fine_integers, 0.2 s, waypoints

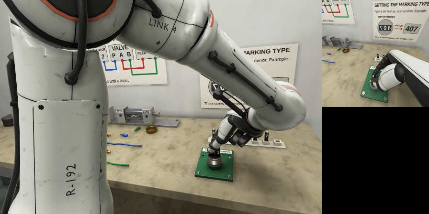R 511 -201 969, 14 55 -83, 97 -25 0, 0, tips 22 53 176, 23 81 177, 10 64 89, -14 61 80, -31 59 73. Base. Camera -80 -171 1331, 92 20 -33, 18 -98 -11
51068,-20073,96938,-21327,-16526,-6550,0,2169,5299,17553,2277,8070,17716,959,6437,8931,-1418,6116,7973,-3104,5915,7257,0,0,0

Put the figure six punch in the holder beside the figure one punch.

51048,-20115,96386,-21217,-16491,-6639,0,2173,5394,17505,2282,7975,17670,945,6340,8978,-1461,6087,7979,-3022,5890,7313,32,38,0
